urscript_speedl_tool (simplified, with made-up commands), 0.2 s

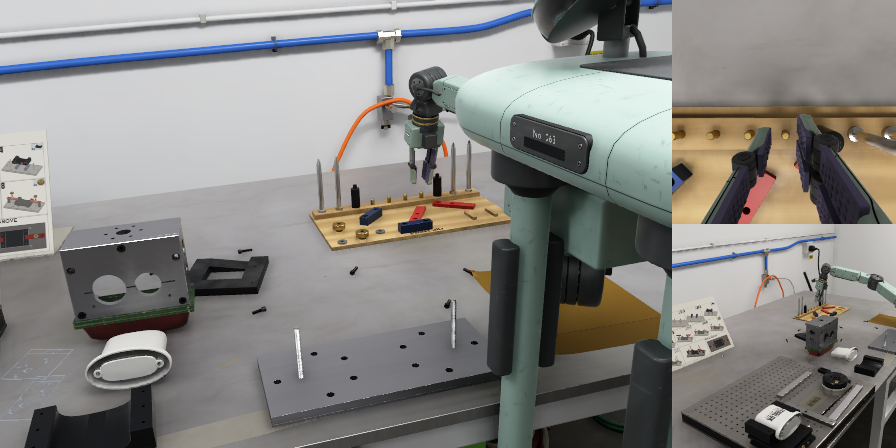R 188 435 1490, -6 97 25, 97 0 24, 24. Base. Camera 516, -2 35 94, 100 6 0

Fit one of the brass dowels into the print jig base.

speedl(in_tool([-0.001, -0.004, 0.010, 0.04, -0.02, 0.00]), a=5)
rq_move(203)
set_base([0.000, 0.000, 0.00])
